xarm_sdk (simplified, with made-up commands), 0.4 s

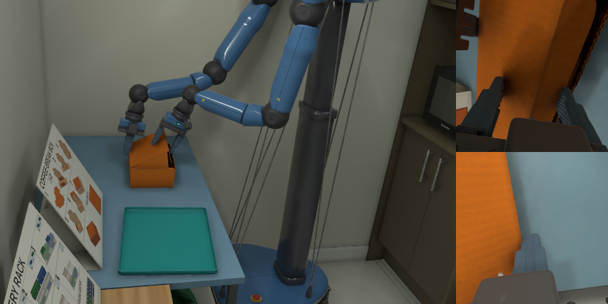R 617 -48 876, 21 22 -95, 98 -2 21, 0. L 484 -1 919, 44 0 -90, -90 0 -44, 65. Base. Camera 720 1686 1648, -26 -88 -40, -97 24 9
right.set_servo_cartesian([616.9, -47.5, 875.7, 167.5, -12.4, 91.7])
right.set_gripper_position(0)
left.set_servo_cartesian([484.3, -1.5, 918.5, -153.8, 0.1, -89.7])
left.set_gripper_position(590)
base.move(0.0, 0.0, 0.0)

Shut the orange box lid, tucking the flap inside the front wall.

right.set_servo_cartesian([615.6, -47.5, 874.6, 167.7, -12.3, 91.8])
left.set_servo_cartesian([478.8, -1.3, 908.0, -152.1, 0.1, -89.7])
left.set_gripper_position(528)
base.move(0.0, 0.2, 0.0)
